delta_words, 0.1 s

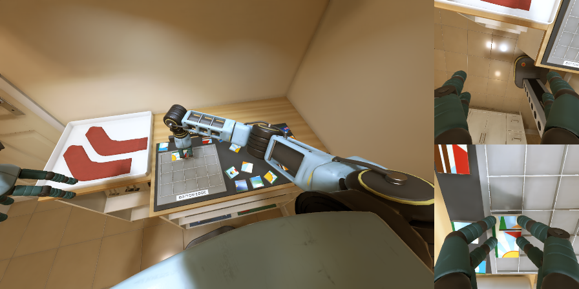R -141 577 368, 0 100 0, 20 0 -98, 29, tips 19 -22 130, 19 23 131, -19 23 131, -19 -22 131. L -420 350 93, 0 100 0, 93 0 37, 112, tips 19 66 131, 19 -66 131, -19 -66 131, -19 66 131. Base. Camera 632, 0 82 58, 100 0 0

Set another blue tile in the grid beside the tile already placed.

R right 2 down 9 tipaway 0 close 15t500507498i500488497m500488497r500512497 B500500500
